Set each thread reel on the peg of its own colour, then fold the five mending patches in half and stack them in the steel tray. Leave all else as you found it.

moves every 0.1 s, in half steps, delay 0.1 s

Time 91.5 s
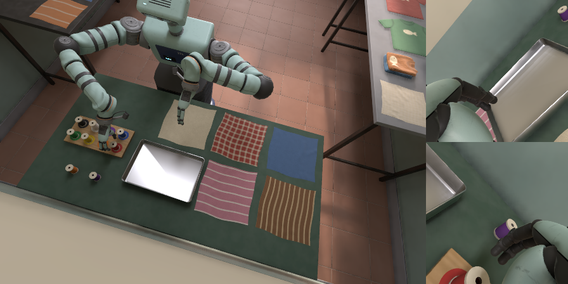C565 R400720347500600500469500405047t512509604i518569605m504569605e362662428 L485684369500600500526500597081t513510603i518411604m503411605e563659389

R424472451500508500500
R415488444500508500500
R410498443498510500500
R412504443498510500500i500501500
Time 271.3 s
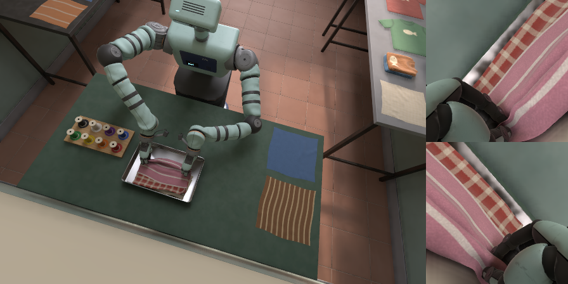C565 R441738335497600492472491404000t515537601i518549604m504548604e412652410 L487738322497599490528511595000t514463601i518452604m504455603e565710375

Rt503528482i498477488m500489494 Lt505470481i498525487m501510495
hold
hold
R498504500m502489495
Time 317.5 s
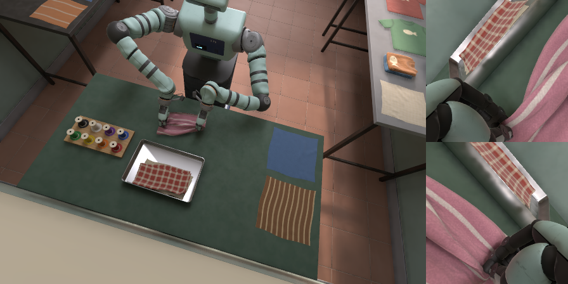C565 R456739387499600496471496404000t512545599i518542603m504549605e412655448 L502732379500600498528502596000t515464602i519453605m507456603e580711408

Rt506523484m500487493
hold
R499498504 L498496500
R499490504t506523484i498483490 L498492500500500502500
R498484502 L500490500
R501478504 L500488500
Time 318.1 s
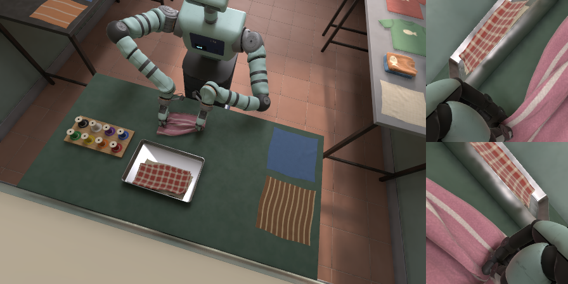C565 R456739387499600496471496404000t511545599i518540602m503549605e412655448 L502732379499600498528502596000t515464602i519453605m507456603e580711408

R501474504502498500500 L500486500
R500470502 L500482498
R500466502 L499478496500502500500
R500462502 L499474496
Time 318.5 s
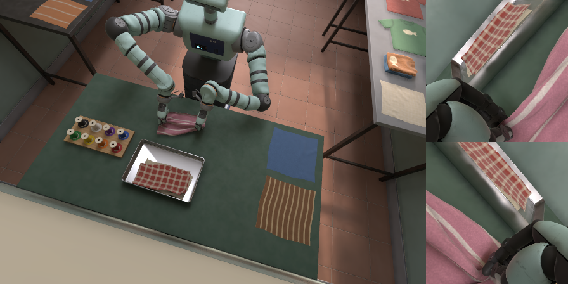C565 R456733387499600497472497404000t511545599i517539602m503549605e411652450 L501729378499600498528502596000t515464602i519453605m507456603e579709408

R502458502502500500500 L499468494
R502454502 L499460494
R500450502 L497456494
R500450502 L497452494502500500500
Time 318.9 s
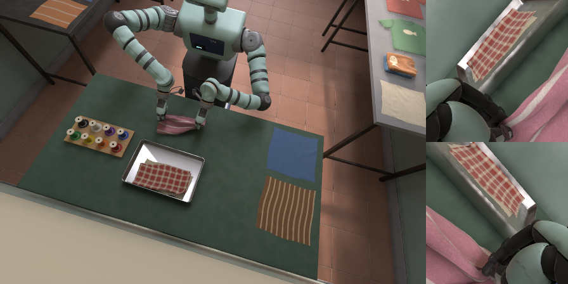C565 R456725387499600498472498404000t511545599i517539602m503549605e411647453 L501723377499600498529502596000t515464602i519453605m507456603e578705406

R500450502502500500500 L499452494
R500448502 L499454494
R500450502502500500500 L499454496
R500454500 L498454498
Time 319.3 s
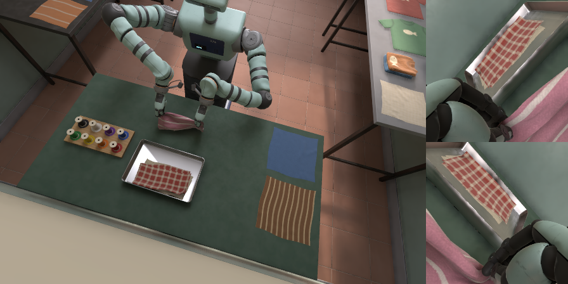C565 R456714387500600499472499404000t511545599i517539602m503549605e410641456 L501713375499600499529501596000t515464602i519453605m507456603e577698403

R500458500 L500458498
R500460500 L500462498e487482496
R500464500502500500500 L500466498e487486496
R500470500 L500468500e489484496
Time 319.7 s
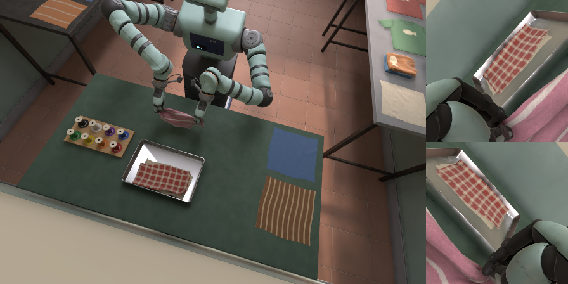C565 R456705387500600499472499404000t511545599i517539602m503549605e411637459 L500704374499600499529501596000t515464602i519453605m507456603e575692402

R500474500 L500474500502498500500e491486497
R500476502 L500476500
R500480502 L500480502500500500500
R500482502 L500482502
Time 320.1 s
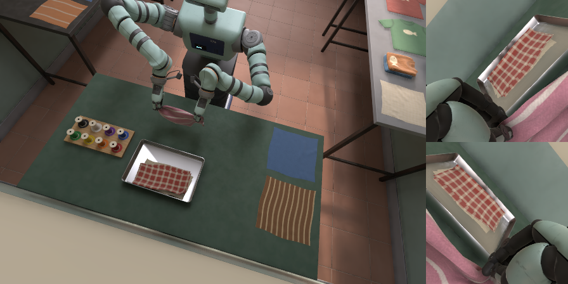C565 R456699386500600500472500404000t511545599i517539602m503549605e411635460 L500698373499600500529500596000t515464602i519453605m507456603e574687401

R500488500
L500494502
hold
hold
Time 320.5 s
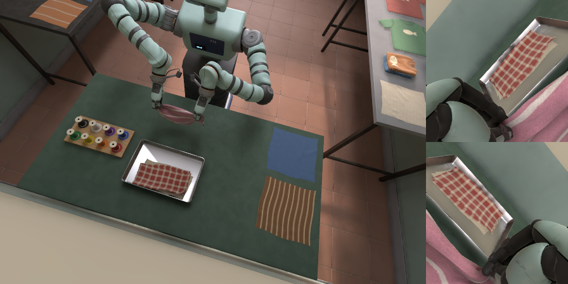C565 R456697386500600500472500404000t511545599i517539602m503549605e411635461 L500696373499600500529500596000t515464602i519453605m507456603e574686401

hold
hold
hold
hold
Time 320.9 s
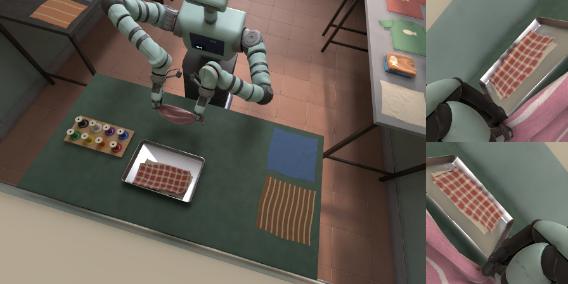C565 R456697386500600500472500404000t511545599i517539602m503549605e411635461 L500696373499600500529500596000t515464602i519453605m507456603e574686401

hold
hold
hold
hold
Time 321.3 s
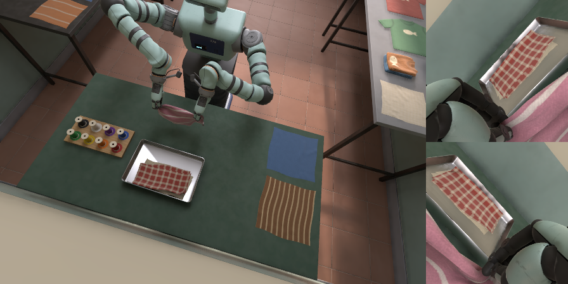C565 R456697386500600500472500404000t511545599i517539602m503549605e411635461 L500696373499600500529500596000t515464602i519453605m507456603e574686401

B503500500
B512500500
B525500501
B536500502
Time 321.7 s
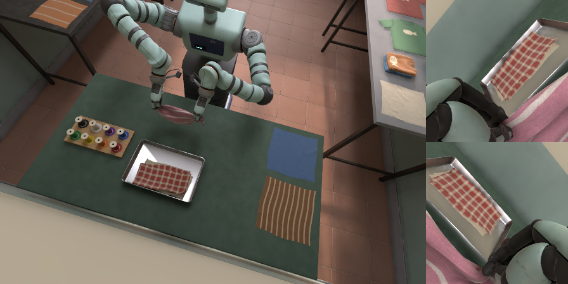C565 R455696384500600500472500404000t511545599i517539602m503549605e410635459 L499695371499600499529501596000t515464602i519453605m507456603e573686399

B544500502
B546500501
R501494506 B544500501
B536500501
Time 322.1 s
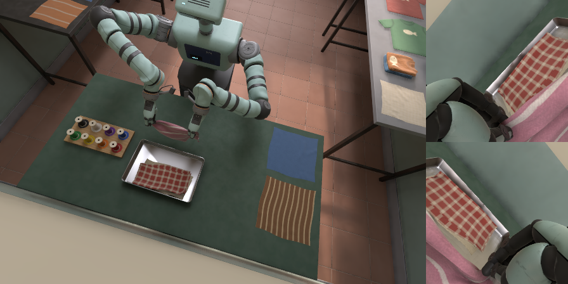C565 R450698363500600501472501404000t511545599i517539602m503549605e406635440 L495697350500600501528500596000t515464602i519453605m507456603e569686382

B525500501
B511500501
hold
hold
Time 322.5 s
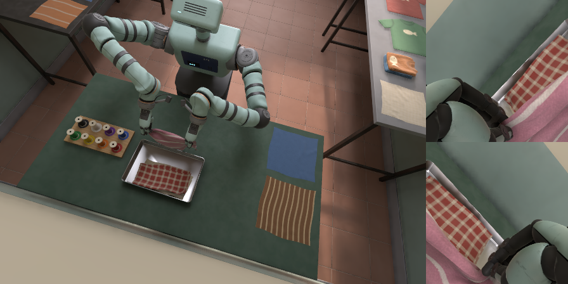C565 R449698355500600501473501404000t511545599i517539602m503549605e403634430 L493697342499600500528500596000t515464602i519453605m507456603e567686371

hold
hold
hold
hold
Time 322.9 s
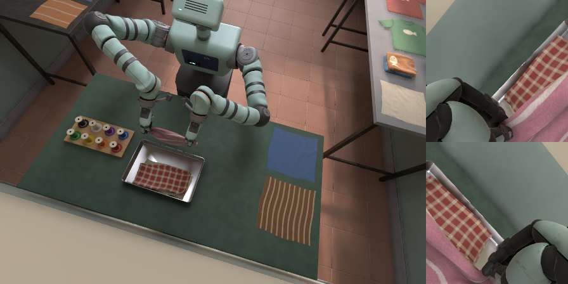C565 R449698355500600500472500404000t511545599i517539602m503549605e403635430 L493697342499600500528500596000t515464602i519453605m507456603e566686371

hold
hold
hold
hold
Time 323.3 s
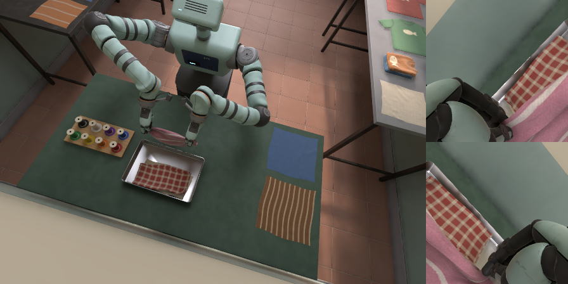C565 R449697356500600500473500404000t511545599i517539602m503549605e403634430 L493696343499600500528500596000t515464602i519453605m507456603e566686371

hold
hold
hold
hold
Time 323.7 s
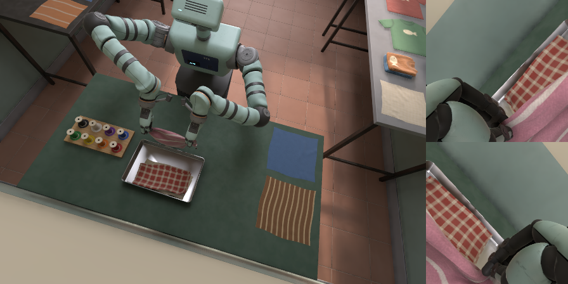C565 R449697355500600500473500404000t511545599i517539602m503549605e403635430 L493696342499600500528500596000t515464602i519453605m507456603e566686371

hold
hold
R497500496 L500500498
R497502492 L497504492
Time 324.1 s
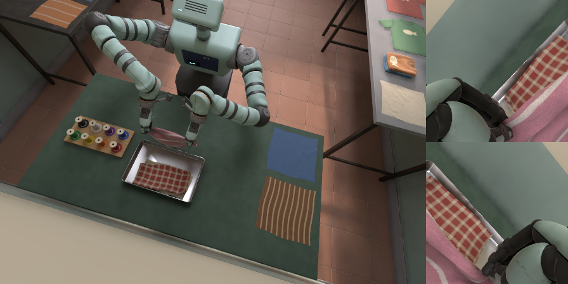C565 R449697355500600500473500404000t511545599i517539602m503549605e403635430 L493696342499600500528500596000t515464602i519453605m507456603e566686371

R494504489 L496504488
R494506487 L496504486
R494506487 L496506486
R494508485500502500500 L496508484
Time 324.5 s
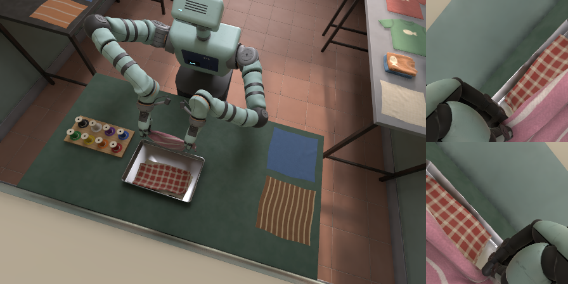C565 R447699352500600500473500404000t511545599i517539602m503549605e403636428 L492698339500600500528500596000t515464602i519453605m507456603e565688371

R493508483 L493510483
R491510481 L493512481
R490512477498500500500 L492514477
R490514473 L492514473
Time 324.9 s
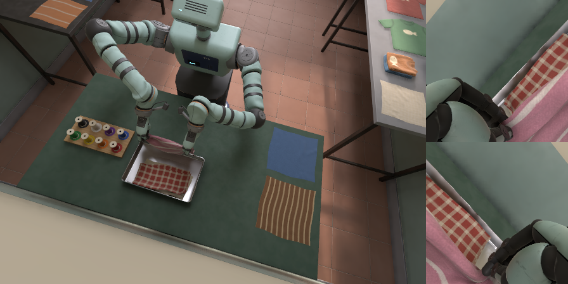C565 R445702347500600501472501404000t511545599i517539602m503549605e404638426 L490701334500600500528500596000t515464602i519453605m507456603e563690371

R492516471 L492516473
R491518469 L492520471498502500500
R491522469 L493520467
R491522467 L491522465
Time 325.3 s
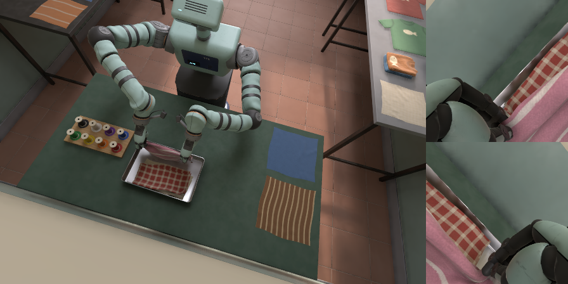C565 R443706340500600500472500404000t511545599i517539602m503549605e406642422 L488706327500600500529500596000t515464602i519453605m507456603e560694372

R491524465 L491524465
R491526465 L491526465
R491526465 L493526465
R489526467 L493526467
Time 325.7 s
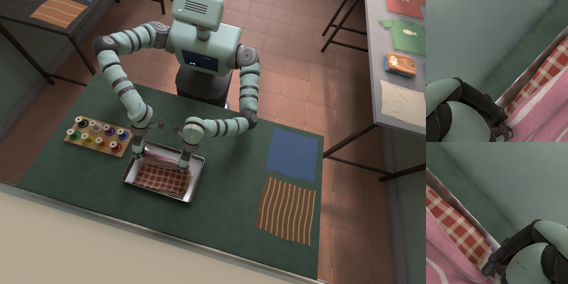C565 R441713332500600501472501404000t511545599i517539602m503549605e408648417 L486712319500600500529500596000t515464602i519453605m507456603e556696372

R489526469 L493528467
R491526469 L493528469
R492526471 L493526471
R494526473 L494524475
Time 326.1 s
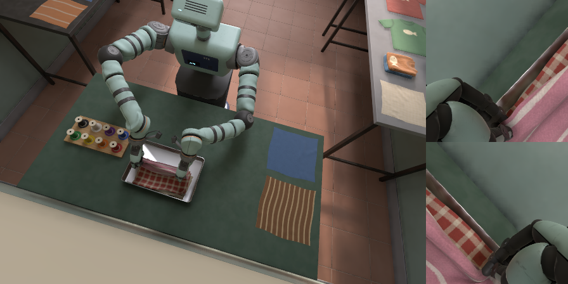C565 R439719324500600501472501404000t511545599i517539602m503549605e412655412 L484719311500600500529500596000t515464602i519453605m507456603e551697373

R494524477 L492524477
R493522481 L495522479
R495520483 L495520483
R496518484 L496518484
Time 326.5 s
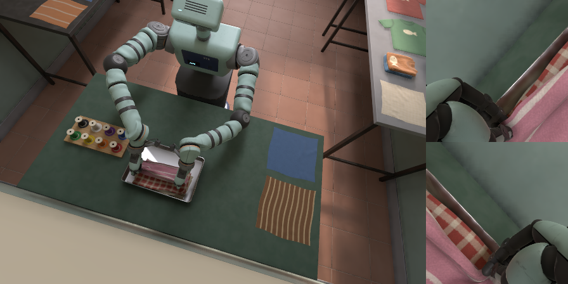C565 R437725318500600500472500404000t511545599i517539602m503549605e415661409 L482725305500600500529500596000t515464602i519453605m507456603e547697373

R496516488 L498516488
R497514490 L498514490
R497512490 L498512490
R497512492 L499510492
